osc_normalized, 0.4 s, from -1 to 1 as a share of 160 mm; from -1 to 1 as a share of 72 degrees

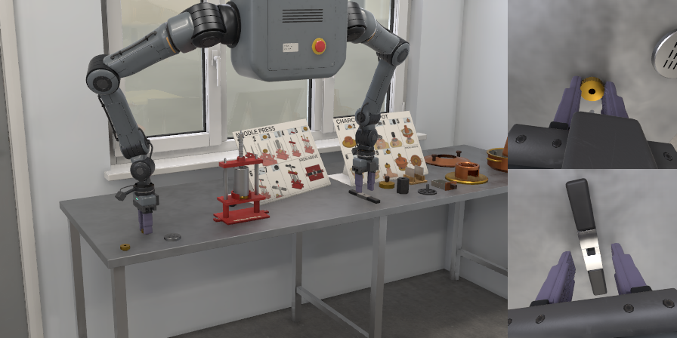R 285 -533 801, 0 -1 -100, 4 -100 1, 48. L 306 358 779, 0 0 -100, -100 -2 0, 30. Base. Camera -1715 1017 1529, 86 -45 -25, -47 -88 0

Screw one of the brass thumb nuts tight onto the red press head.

[0.000, 0.000, 0.000, 0.000, 0.000, 0.000, -0.01, 0.084, -0.165, 0.256, 0.000, -0.001, 0.028, 0.63, 0.000, 0.000, 0.000]
